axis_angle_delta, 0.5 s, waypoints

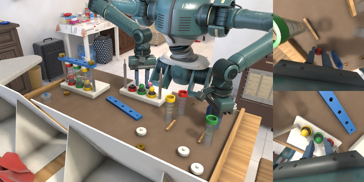R 413 3 91, 1 1 -100, 70 -71 1, 31. L 467 346 44, 1 0 -100, -72 -69 0, 22. Base. Camera 1152 466 526, -73 -49 -48, -55 83 0

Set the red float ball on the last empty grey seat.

right position: 6.0 -5.1 5.8; rotation: 0.33 -0.40 -0.85 7.5; gripper: 5.9
left position: 0.2 -3.6 10.4; rotation: -0.04 0.01 -1.00 9.4; gripper: 1.8
base: 0.0 0.0 0.0
